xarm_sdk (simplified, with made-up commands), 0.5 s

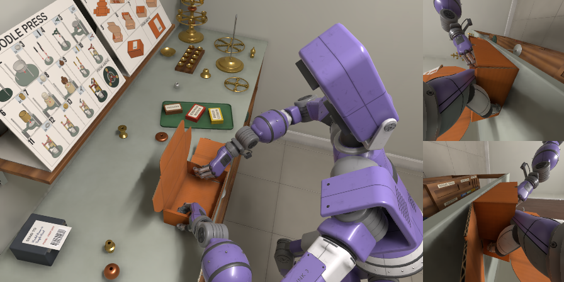R 507 -117 32, 81 4 -59, -4 100 0, 0, tips 16 38 124, 21 53 124, 4 52 125, -13 52 121. L 504 107 26, 71 0 -71, 4 100 3, 10, tips 16 -35 124, 21 -59 125, 4 -60 124, -12 -61 121. Base. Camera 326 689 1000, 13 -71 -69, -96 -26 8
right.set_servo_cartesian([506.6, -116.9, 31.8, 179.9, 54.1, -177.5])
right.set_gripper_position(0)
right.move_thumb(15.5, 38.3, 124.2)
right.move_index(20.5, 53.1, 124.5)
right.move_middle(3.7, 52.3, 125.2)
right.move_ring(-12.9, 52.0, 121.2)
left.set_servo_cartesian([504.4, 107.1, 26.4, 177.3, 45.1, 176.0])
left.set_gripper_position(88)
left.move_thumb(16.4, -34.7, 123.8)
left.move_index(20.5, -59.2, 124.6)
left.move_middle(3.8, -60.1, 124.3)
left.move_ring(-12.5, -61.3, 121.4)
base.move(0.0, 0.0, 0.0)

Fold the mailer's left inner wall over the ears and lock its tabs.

right.set_servo_cartesian([507.9, -119.0, 24.8, 180.3, 55.0, -177.2])
right.move_thumb(17.5, 43.9, 122.7)
right.move_index(20.3, 50.6, 123.5)
right.move_middle(4.1, 51.0, 124.0)
right.move_ring(-12.8, 51.7, 121.1)
left.set_servo_cartesian([505.9, 109.5, 9.7, 174.6, 46.8, 176.5])
left.set_gripper_position(0)
left.move_thumb(16.0, -40.3, 122.2)
left.move_index(20.5, -58.3, 123.6)
left.move_middle(3.8, -59.4, 123.7)
left.move_ring(-12.5, -60.9, 121.1)
base.move(0.1, -0.1, 0.0)
